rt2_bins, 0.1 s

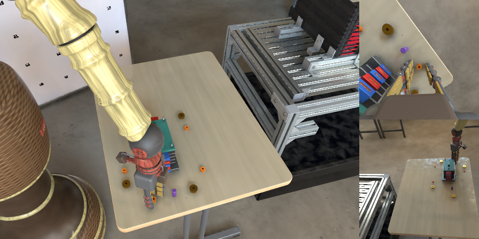R 525 -284 722, 0 0 -100, -51 -86 0, 36. Camera 512 -713 1538, 14 66 -74, 98 -20 1

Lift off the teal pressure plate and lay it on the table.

0 128 128 131 128 128 128 185
